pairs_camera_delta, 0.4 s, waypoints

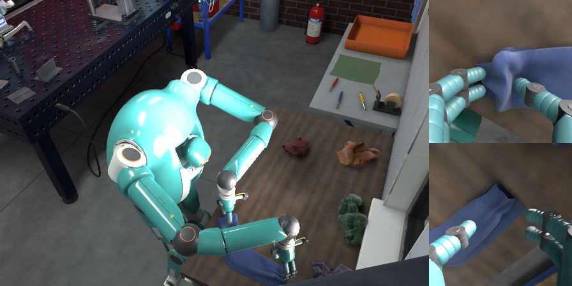R 230 418 1273, 5 71 70, 34 65 -68, 58, tips 0 -38 146, 12 37 147, -12 37 147. L 54 303 1517, 4 72 70, 14 69 -71, 32, tips 0 24 143, 12 -25 145, -12 -25 145. Base. Camera 2078, -4 -71 -70

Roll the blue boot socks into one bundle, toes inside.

R: position x=+0 y=+0 z=-1 rotation rx=+0.0 ry=+0.0 rz=+0.0 grip=-1 thumb thumb_x=+0 thumb_y=+0 thumb_z=+0 index index_x=+0 index_y=+0 index_z=+0 middle middle_x=+0 middle_y=+0 middle_z=+0 | L: position x=+1 y=+2 z=+0 rotation rx=+0.3 ry=+0.0 rz=+0.0 grip=-32 thumb thumb_x=+0 thumb_y=-16 thumb_z=-3 index index_x=+0 index_y=+15 index_z=-3 middle middle_x=+0 middle_y=+15 middle_z=-3 | base forward=+0 left=+0 turn_left=+0.0
